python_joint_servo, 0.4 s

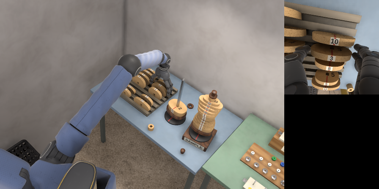R joints 35 125 -120 63 -16 54 -99, -228 -1152 79, 0 0 -100, -93 36 0, 137, tips 0 -79 178, 15 80 180, -15 81 179. Torso joints 475. Base. Camera -445 397 1645, 15 -67 -73, -96 -29 7
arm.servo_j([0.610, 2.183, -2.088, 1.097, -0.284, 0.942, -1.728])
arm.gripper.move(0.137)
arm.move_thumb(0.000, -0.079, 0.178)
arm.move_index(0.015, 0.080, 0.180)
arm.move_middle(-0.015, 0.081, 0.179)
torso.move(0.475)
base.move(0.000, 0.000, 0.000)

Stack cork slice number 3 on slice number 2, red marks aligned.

arm.servo_j([0.623, 2.174, -2.100, 1.100, -0.279, 0.925, -1.725])
arm.gripper.move(0.144)
arm.move_thumb(0.000, -0.084, 0.176)
arm.move_index(0.015, 0.083, 0.178)
arm.move_middle(-0.015, 0.083, 0.178)
base.move(0.000, 0.000, 0.001)
